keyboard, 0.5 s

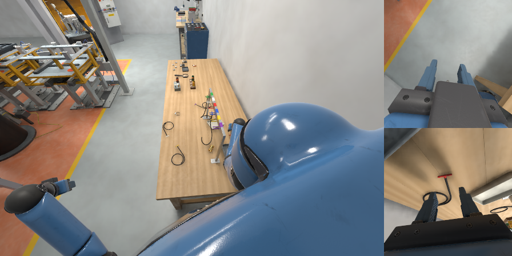R 331 818 658, 10 88 46, -98 0 21, 47. L -567 605 162, -39 85 36, 85 18 50, 47. Base. Head -38 50. Camera 880, 0 77 64, 100 0 0

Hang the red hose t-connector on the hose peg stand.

R> d1 f31 s1
